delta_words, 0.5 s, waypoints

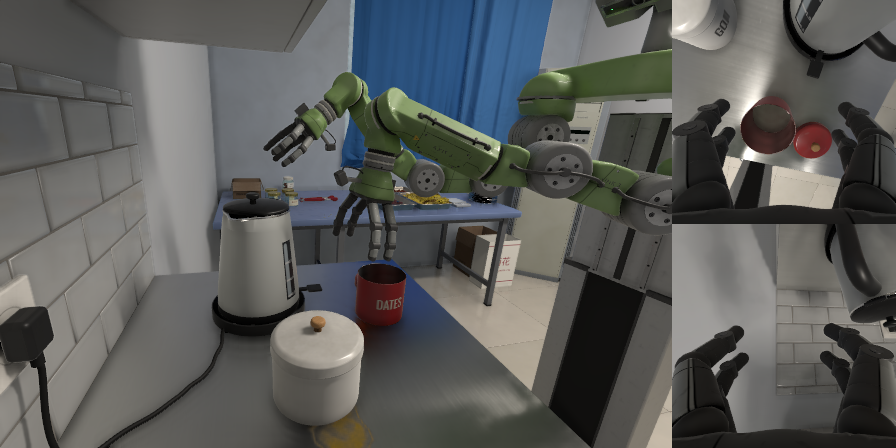R -147 79 849, -72 64 -28, 36 0 -93, 89, tips 18 -53 147, 18 53 147, -18 53 147, -18 -53 147. L 59 228 632, -16 99 -6, -48 -3 88, 121, tips 18 69 147, 18 -69 147, -18 -69 146, -18 69 146. Camera 1364, 1 29 96, 100 -4 0

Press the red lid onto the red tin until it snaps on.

R right 0 open 1t500500500i500500500m500500500r500500500 L right 46 down 15 away 110 tipaway 3 ccw 8 tipright 8 close 1t500500500i500500500m500501501r500499500
